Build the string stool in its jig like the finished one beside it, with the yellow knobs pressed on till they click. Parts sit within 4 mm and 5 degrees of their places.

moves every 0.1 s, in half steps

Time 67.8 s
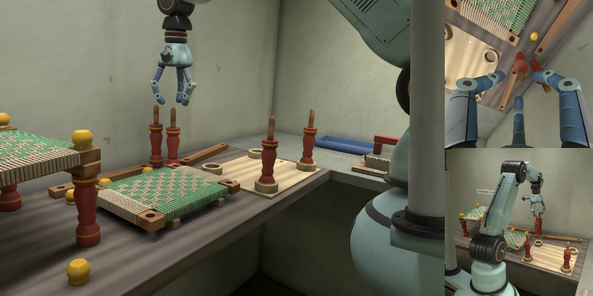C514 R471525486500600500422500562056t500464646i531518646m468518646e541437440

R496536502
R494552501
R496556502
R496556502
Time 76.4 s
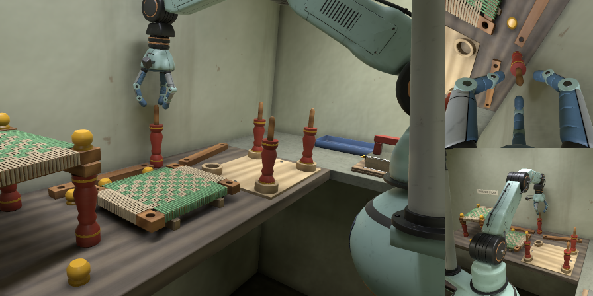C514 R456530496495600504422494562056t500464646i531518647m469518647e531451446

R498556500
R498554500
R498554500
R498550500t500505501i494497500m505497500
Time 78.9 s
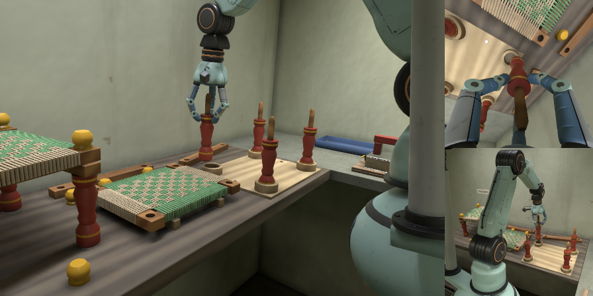C514 R494534482494600505422493562035t500474646i522512646m478513646e556424434

R521500492
R513498495
R508498497
hold
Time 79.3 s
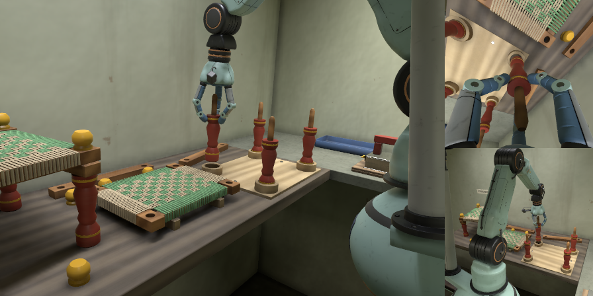C514 R498534481495600504422493562035t500474646i522512646m478513646e558423433

hold
R500500500
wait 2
R500510500
R500520500
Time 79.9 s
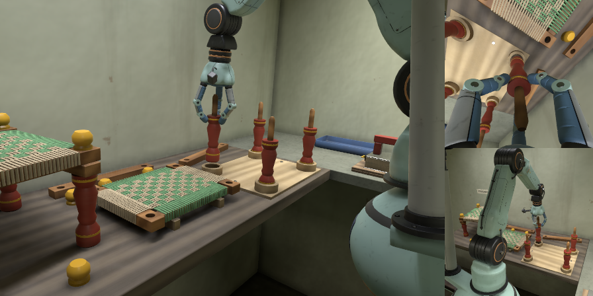C514 R498535481495600504422493562035t500474646i522512646m478513646e558423433

R500528502
R500532502
R500530500
R502524498t500506498i492496497m509495497
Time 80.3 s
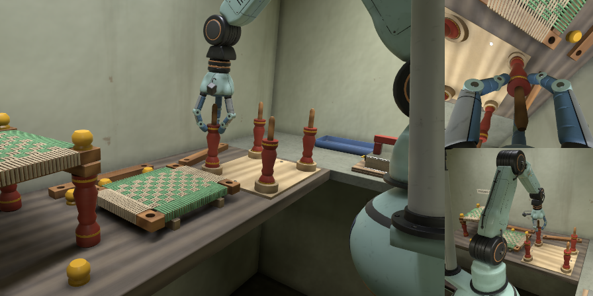C514 R498542481495600504422494562035t500474646i522512646m478513646e555425435

R500516500t500502499i497499499m503498499
R500510500t500499500i501501500m499501500
Rt500497500i503502500m497502500
Rt500495500i504502500m496502500
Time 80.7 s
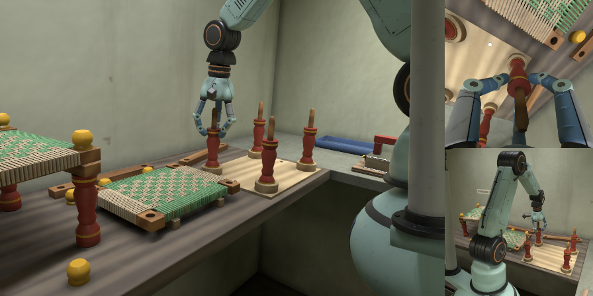C514 R499544481495600504422493562039t500473646i523514647m476514647e554426436

Rt500490500i509505500m492505500
Rt500493500i507504500m494504500
Rm496502500
R500498500t500497500i503502500m497502500
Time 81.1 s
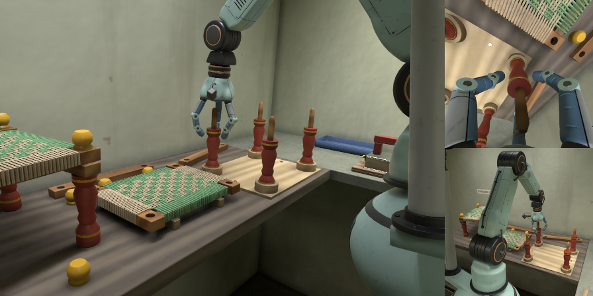C514 R499544481495600504422493562055t500464646i531518647m470518647e554426436

R500490500
R496478500m498501500
R488466497
R477464494
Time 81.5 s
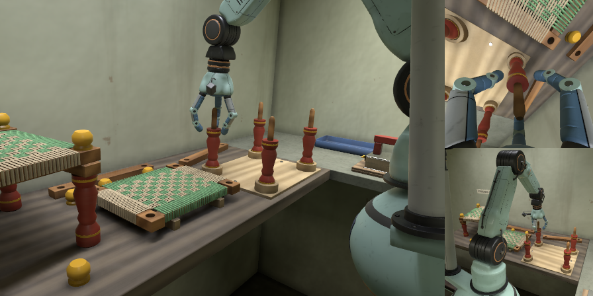C514 R497540480495600504422493562060t500462646i533519647m467519647e555425435

R453476487
R432494481498500500500
R414510475498500498500
R404520472498500498500
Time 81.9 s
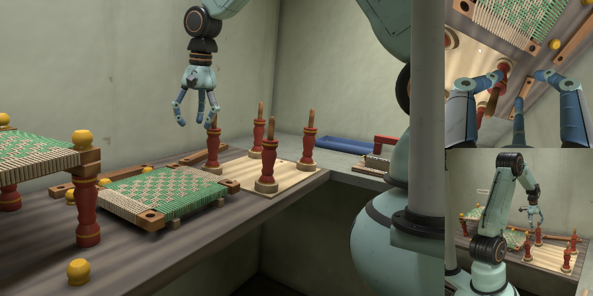C514 R484538476496600504422495562060t500462646i533519647m467519647e549428434

R400526472498500498500
R402526472
R400524472498500500500
R400524472498502500500
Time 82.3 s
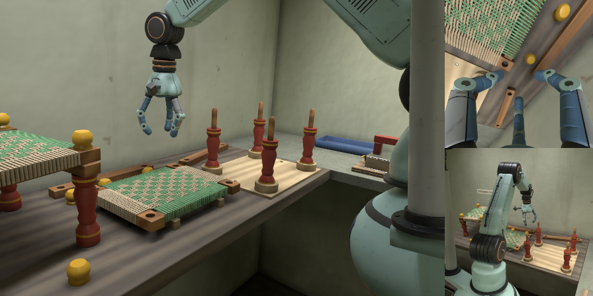C514 R462543470498600502422497562060t500462646i533519647m467519647e534440435

R398526471498502500500
R400526472498500500500
R404524472498500500500
R418520476
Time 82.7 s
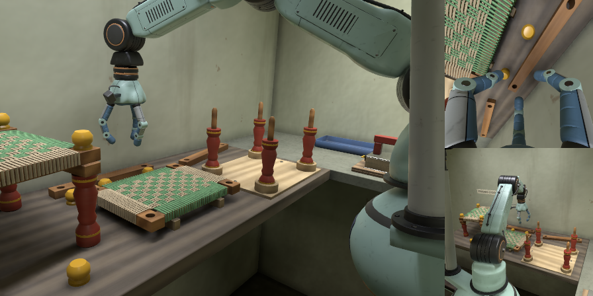C514 R441548463500600501422499563060t500462646i533519647m467519647e519459434

R436516481500500500500
R453510489
R471506493
R483504494
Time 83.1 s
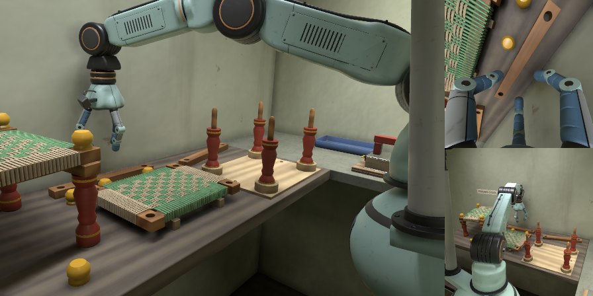C514 R431551460500600500422500563060t500462646i533519647m467519647e512474432

R492502497
R494500499
hold
hold
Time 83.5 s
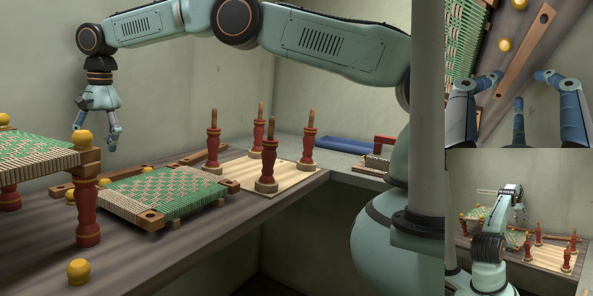C514 R429551459500600501422500563060t500462646i533519647m467519647e511477432

hold
R500508502
R500520502
R500538500498500500500
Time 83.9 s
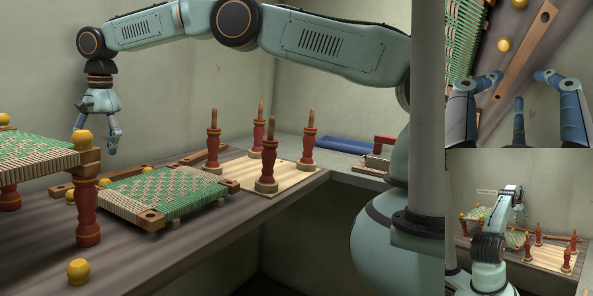C514 R429554459500600500422500563060t500462646i533519647m467519647e511477432

R500552498
R500556500500500500500
R500556500
R500556500
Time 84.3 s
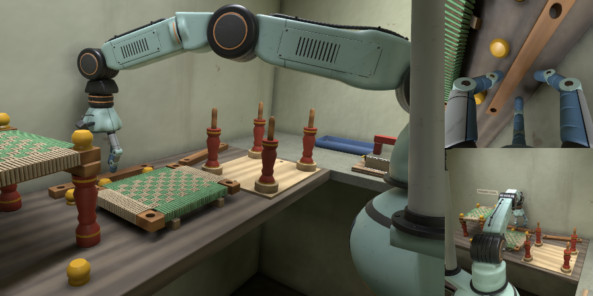C514 R429566459500600500422500563060t500462646i533519647m467519647e509483432

R500552500t500506500i495497500m505497500
R500540500t500512500i490494500m510494500
R500524500t500512500i490494500m510494500
R500510500t500502499i497498499m504498499
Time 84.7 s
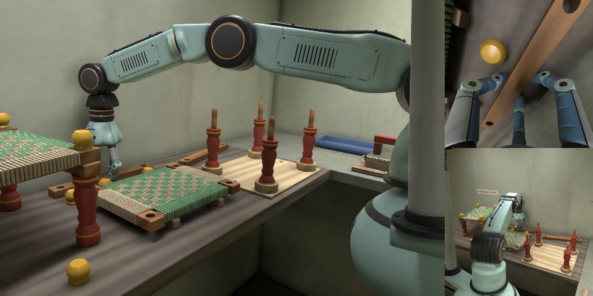C514 R429573459500600500422500563044t500470647i526515647m474515647e509487433

R500506500t500503498i495497498m505497498
Rt500506497i491495496m508494496
Ri492495497m507495497
R500502500t500509497i493494497m507494497
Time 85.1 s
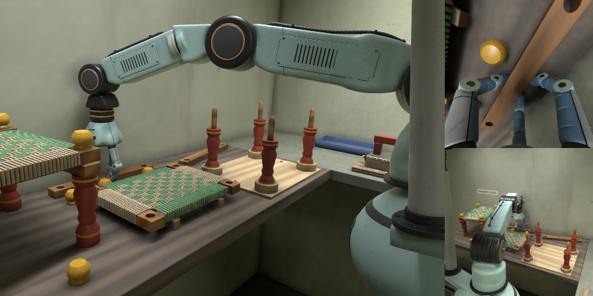C514 R429574459500600500422500563038t500470646i521514645m479514645e509488433

R500492500t500509498i496494498m505494498
R500478500m504494499
R500450500t500510498i498493499m502494499
R500426500
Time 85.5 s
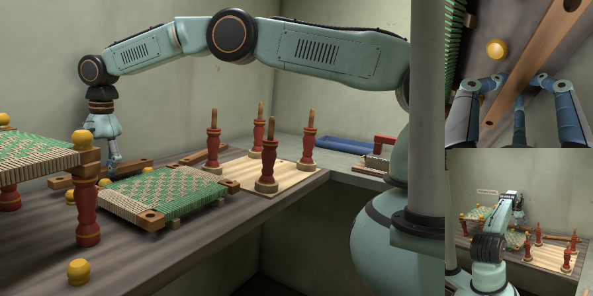C514 R429569459500600500422500563037t500470646i520514645m480514645e509484433

R500408498m502493498
R500396500
R500392500
R502392500
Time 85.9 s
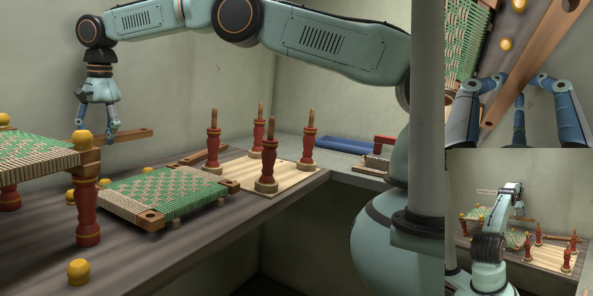C514 R429544459500600500422500563037t500470647i521513645m479513645e511475432

R508396501t500510496i499493498m501493498
R516394502
R536412506
R559432510i500493499m500493499
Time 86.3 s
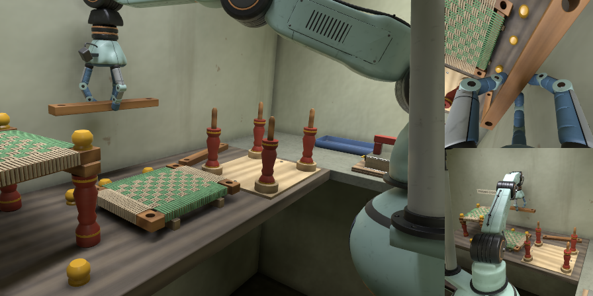C514 R434524460500600500422500563037t500469647i521513645m479513645e515465431

R583454515
R599474516
R603492519
R607500519
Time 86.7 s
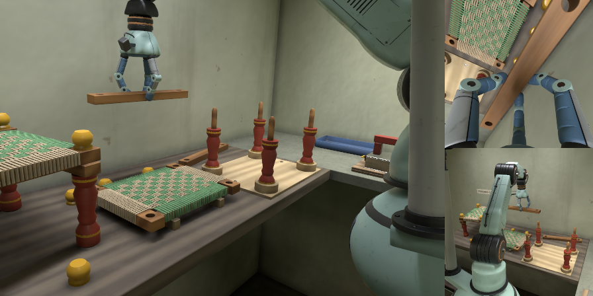C514 R455519464499600500422499563037t500469647i521512645m479513645e532440431

R607502517
R609500517
R607500517500498498500
R607500519
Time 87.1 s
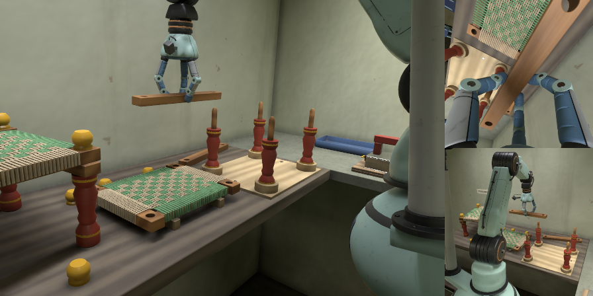C514 R478520469499600500422499563037t500469647i521512645m479513645e549426430

R605500519
R607500519
R605500519
R605500519
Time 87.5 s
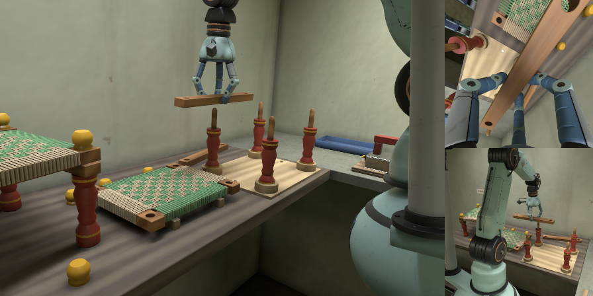C514 R501520473499600500422499563037t500469647i521512645m479513645e563418427

R603500517
R605500519
R607500519
R603500519
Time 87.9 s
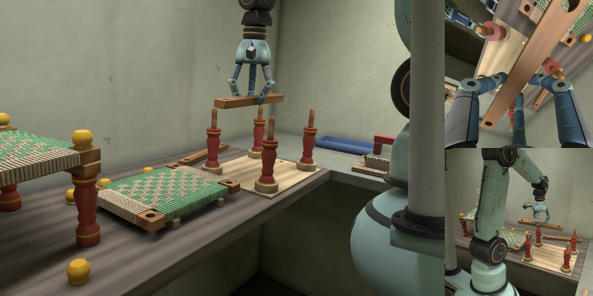C514 R524520477499600500422499563037t500469647i521512645m479512645e574413422

R597500516
R587500515
R567500513
R547500509
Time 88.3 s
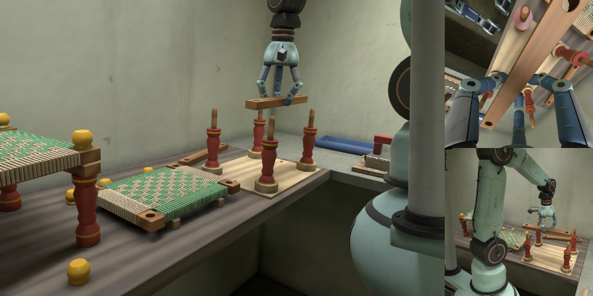C514 R541520481499600500422499563037t500469647i521512645m479512645e581411418

R529500507
R518500504
R510500503
R504498500500498498500
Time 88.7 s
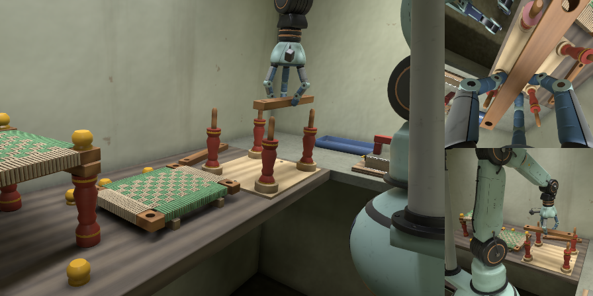C514 R545520481500600501422499562037t500469647i521512645m479512645e582411417

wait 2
R500500500
hold
R502500500
R509502495498502500500
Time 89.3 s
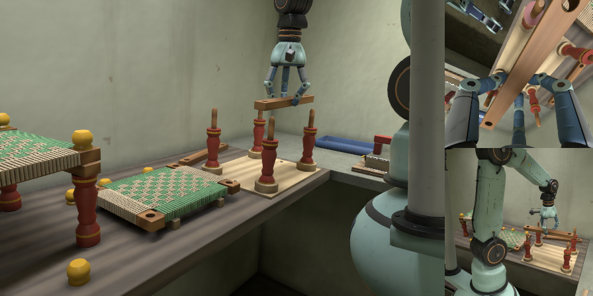C514 R545520481500600500422500562037t500469647i521512645m479512645e582411417

R517506490496502498500
R524512486494500495500
R521518488
R513524493498500498500
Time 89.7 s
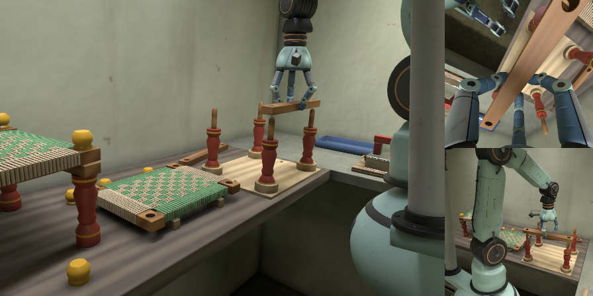C514 R550523479502600498422503562037t500469647i521512645m479512645e582411417

R506526497
R500530500
R500536500
R500540500
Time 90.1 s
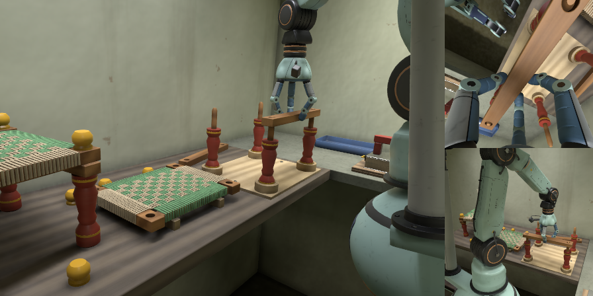C514 R550531479503600497422504562037t500469647i521512645m479512645e580412420

R500544500
R498540500
R500530500t500508497i499496499m500496499
R500518500t500503499i500498500m500498500
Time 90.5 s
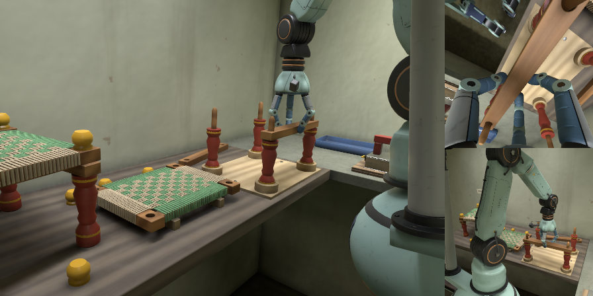C514 R550539479503600497422504562037t500469646i521512645m479513645e577414425

R500508500t500499500i501501500m499501500
R500502500t500497500i503502500m497502500
Rt500495500i505503500m495502500
Rt500492500i511506501m489505501
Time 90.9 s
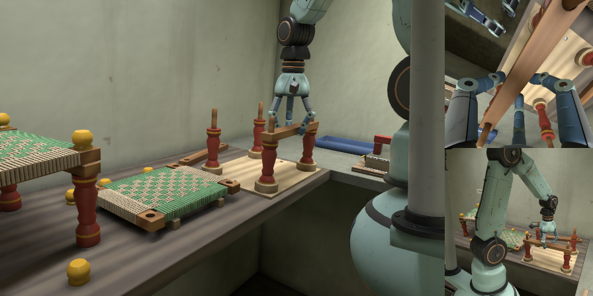C514 R550539479503600497422504562046t500464647i524515645m476515645e577414426

Rt500496500i509505501
Rt500499500i507503501
R500498500
R500490502
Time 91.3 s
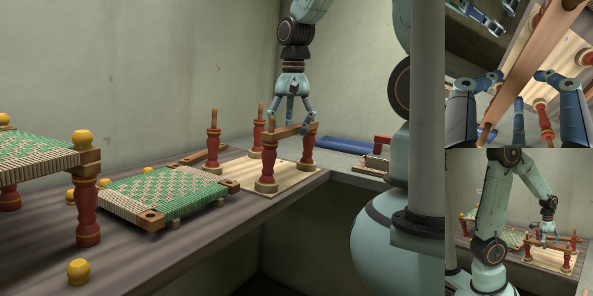C514 R550539479503600497422504562059t500462647i532519646m468518646e577414426

R498480502
R491470507
R482464514500498500500
R469476527500496500500
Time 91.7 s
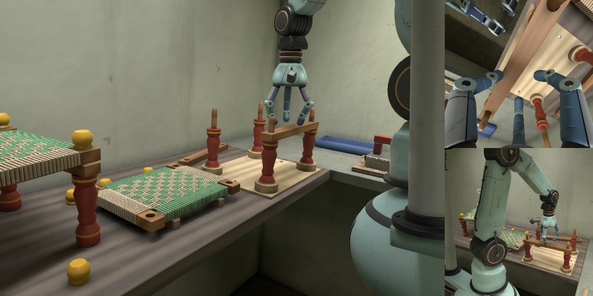C514 R548533480503600498422504562059t500462647i532519646m468519646e578413424

R454494539500496502500
R438512552500494502500
R429522561500494502500
R427528565502494500500
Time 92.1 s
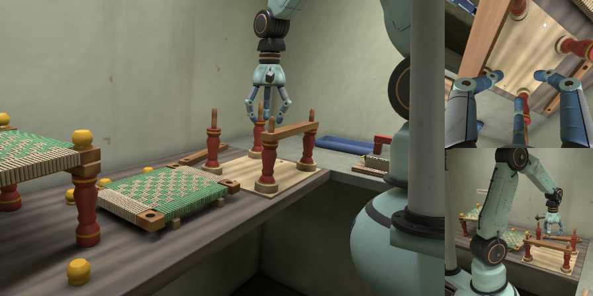C514 R534535493502600497419503558059t500462647i532519646m468519646e571418434

R425530565502492502500
R425528563502492502500
R425528563502494502500
R423528564504494502500
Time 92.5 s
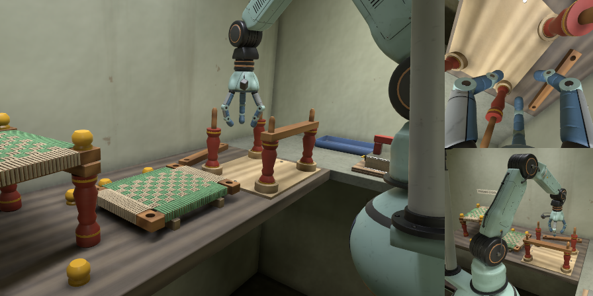C514 R517541506502600498416503554059t500462647i532519646m468519646e560429447

R423530566504492502500
R425530565502492502500
R427528565502494502500
R432526559502494502500
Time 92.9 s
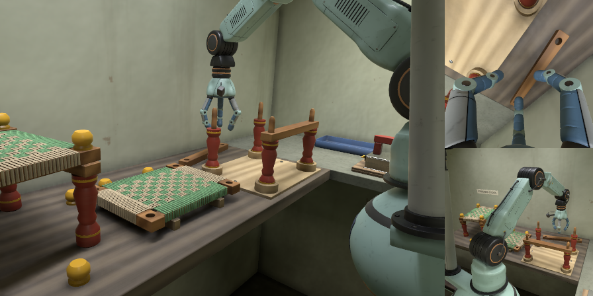C514 R500548520501600499413502549059t500462647i532519646m468519646e549444458

R441522550504494502500
R456518540
R469512527502498502500
R482506516
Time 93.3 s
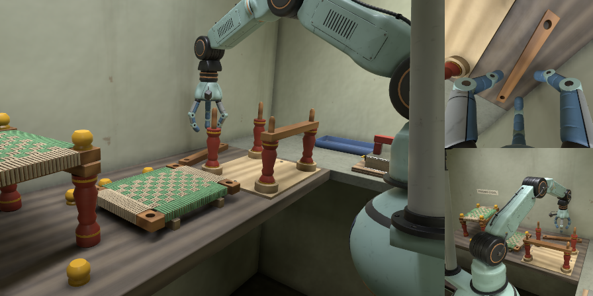C514 R492551527501600500412501547059t500462647i532519646m468519646e543457464

R489504511
R493502505
R496502504500498500500
hold
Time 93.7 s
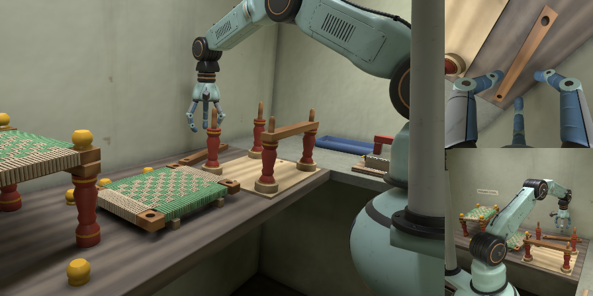C514 R490552529500600500411500546059t500462647i532519646m468519646e542460465

hold
hold
R500508500
R500520502
R498538504
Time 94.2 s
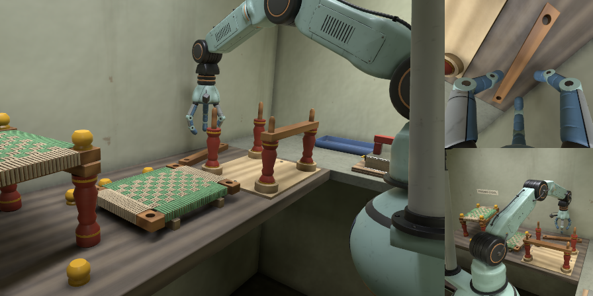C514 R490554529500600500411500546059t500462647i532519646m468519646e542461465

R498552504
R498556504500498500500
R500556502
R500556502
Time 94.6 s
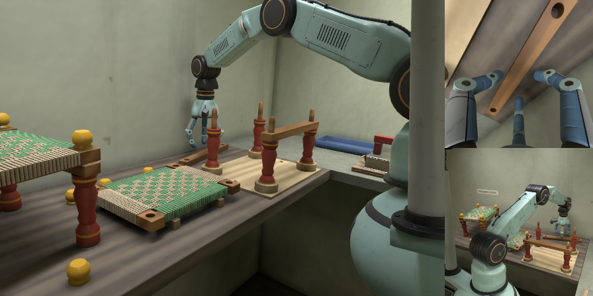C514 R490565529500600500411501546059t500462647i532519646m468519646e540468468

R500552500t500506500i495497500m504497500
R500538500t500512500i490494500m510494500
R500524500t500512500i490494500
R500512500t500502499i497499499m502499499
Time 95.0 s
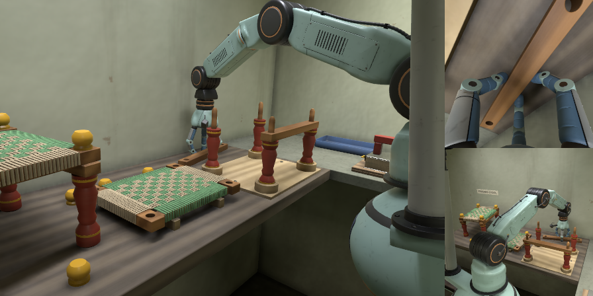C514 R490573530500600500411500546043t500470647i525515647m475515646e539472469

Rt500503498i496497498m503498498
Rt500506497i492495497m506495497
hold
R500502500t500509498i493494498m507494498
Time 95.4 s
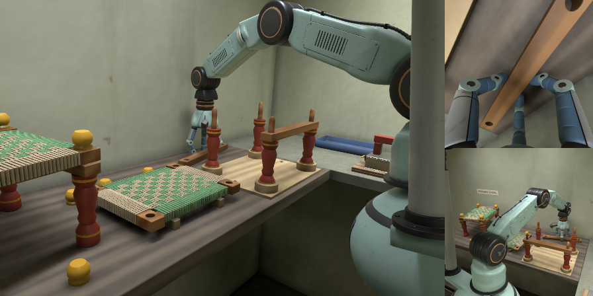C514 R490574529500600500411501546038t500470646i521514645m478514645e539473469

R500492500i496494498
R500478500t500509498m505494498
R502452498t500511497i498493499m503494499
R507430495500502500500
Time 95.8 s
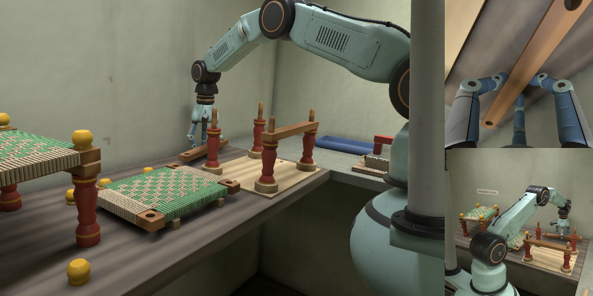C514 R490567529500600500411500546037t500470647i521514645m479514645e540469468

R511410487502504500500
R520402480500506500500t500509497i494495497m506495497
R529400471500508500500
R538404464500510500500
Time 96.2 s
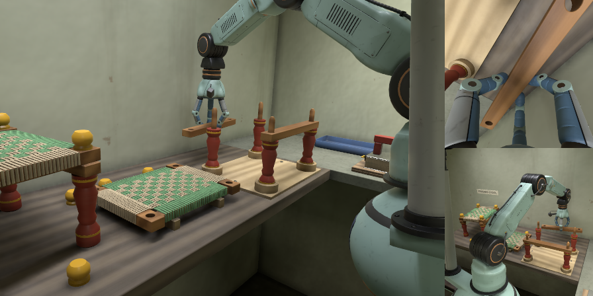C514 R494549525500600501413500549036t500470647i520514645m481514645e545453462

R543412456498512500500
R545414452498514500500i497494498m503495499
R545422454500514498500
R542428460500512498500
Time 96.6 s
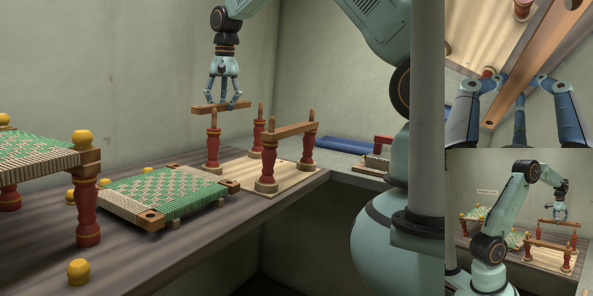C514 R505528515500600501419499558035t500470647i519514645m481514645e554436451

R531444469498508500500
R520462478498506500500
R514476485
R509486491
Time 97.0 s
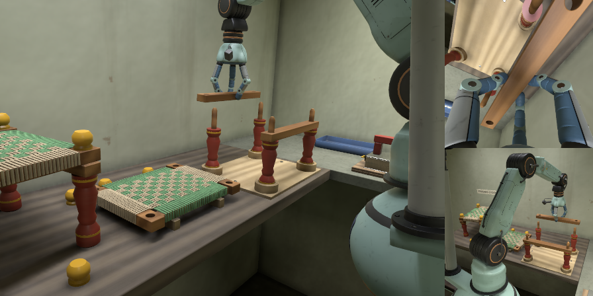C514 R509521510500600501421499561035t500470647i519514645m481514645e559428445

R504492496498502498500
hold
R500498500
hold
hold
